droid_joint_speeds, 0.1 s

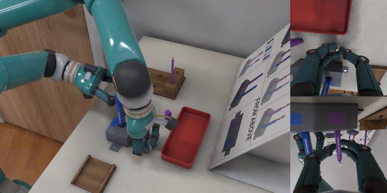R joints 143 -18 -107 63 46 -83 31, 496 313 81, 96 12 -25, -12 99 0, 7, tips 0 -13 145, 12 12 146, -12 12 146. L joints 124 65 -98 92 -81 77 -39, 576 220 19, 7 8 -99, 0 -100 -8, 0, tips 0 8 145, 12 -12 146, -12 -2 144. Torso joints 380. Camera 756 -166 638, -29 63 -72, 92 39 -3

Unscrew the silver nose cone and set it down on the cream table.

[0.00, 0.00, 0.00, 0.00, 0.00, 0.00, 0.00, 1.00, 0.000, 0.000, 0.000, 0.000, 0.000, 0.000, 0.000, 0.000, 0.000, 0.00, 0.00, 0.00, 0.00, 0.00, 0.00, 0.00, 1.00, 0.000, 0.011, 0.001, 0.000, -0.031, 0.000, 0.000, -0.031, 0.001, 0.000]
